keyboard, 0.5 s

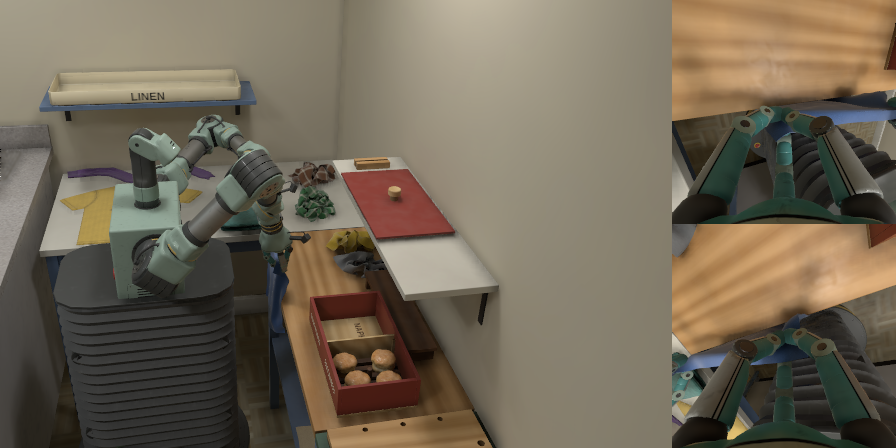R -112 1042 1616, 16 96 21, -64 27 -72, 0, tips 0 -5 148, 7 2 148, -8 5 149. L -146 1045 1826, 30 91 -28, 62 -41 -67, 0, tips 0 3 147, 5 -5 148, -8 -4 149. Base. Camera 1156, 2 49 87, 100 -4 0

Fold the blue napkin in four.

R> d33 f7 w11 q5 l4 z34 L> d26 f4 w8 i1 l2 z34
